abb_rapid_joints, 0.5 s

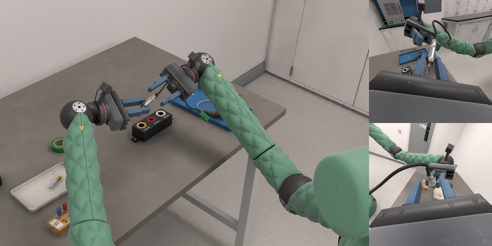R joints 37 35 5 80 -60 98 -91, 821 -467 1111, 8 100 -4, 85 -4 52, 45. L joints 62 -14 -41 52 -73 75 -88, 840 -419 1090, -41 -90 -15, -85 43 -30, 24. Torso joints 682. Camera 43 617 2000, 43 -68 -59, -83 -56 5
T_ROB_R: MoveAbsJ [36.8,35.5,5.4,80.1,-60.2,97.8,-91.0], vmax, fine, tool0;
T_ROB_R: g_MoveTo 45.0;
T_ROB_L: MoveAbsJ [62.2,-13.8,-41.0,51.6,-72.8,75.2,-88.0], vmax, fine, tool0;
T_ROB_L: g_MoveTo 24.1;
Set_torso [681.6];

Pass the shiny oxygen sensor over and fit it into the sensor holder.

T_ROB_R: MoveAbsJ [36.3,34.4,4.4,82.3,-61.1,95.8,-90.1], vmax, fine, tool0;
T_ROB_L: MoveAbsJ [62.2,-13.8,-41.0,51.5,-72.7,75.2,-88.0], vmax, fine, tool0;
T_ROB_L: g_MoveTo 0.0;
